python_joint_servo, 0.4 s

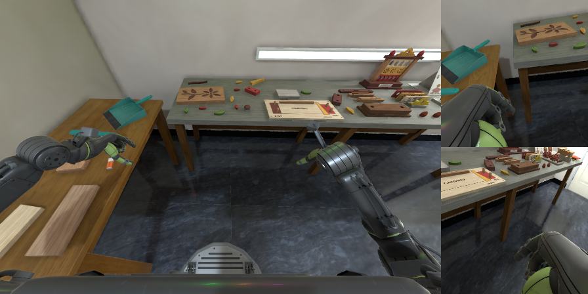R joints 13 43 -11 131 11 -107 97, 438 -339 872, 38 16 -91, 39 -92 0, 47, tips 15 4 125, 15 89 126, 6 44 74, -10 40 66, -22 39 60. L joints -8 73 8 121 65 -53 54, 444 336 898, 13 -44 -89, -97 -26 -2, 47, tips 15 -4 124, 15 -89 126, 6 -44 75, -10 -40 66, -22 -39 60. Torso joints 363. Base. Head 0 49. Camera 99 1 1329, 66 0 -75, 0 -100 0
right.servo_j([0.219, 0.758, -0.191, 2.294, 0.194, -1.864, 1.697])
right.gripper.move(0.047)
right.move_thumb(0.015, 0.004, 0.125)
right.move_index(0.015, 0.089, 0.126)
right.move_middle(0.006, 0.044, 0.074)
right.move_ring(-0.010, 0.040, 0.066)
right.move_little(-0.022, 0.039, 0.060)
left.servo_j([-0.148, 1.271, 0.141, 2.105, 1.137, -0.925, 0.938])
left.gripper.move(0.047)
left.move_thumb(0.015, -0.004, 0.124)
left.move_index(0.015, -0.089, 0.126)
left.move_middle(0.006, -0.044, 0.075)
left.move_ring(-0.010, -0.040, 0.066)
left.move_little(-0.022, -0.039, 0.060)
torso.move(0.363)
base.move(0.000, 0.000, 0.000)
head.move(0.000, 0.851)

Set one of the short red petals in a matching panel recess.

right.move_ring(-0.010, 0.041, 0.066)
right.move_little(-0.021, 0.039, 0.060)
left.servo_j([-0.143, 1.284, 0.084, 2.065, 1.164, -0.891, 0.818])
left.gripper.move(0.048)
left.move_index(0.015, -0.090, 0.126)
left.move_ring(-0.010, -0.040, 0.067)
left.move_little(-0.021, -0.038, 0.059)
head.move(0.000, 0.849)
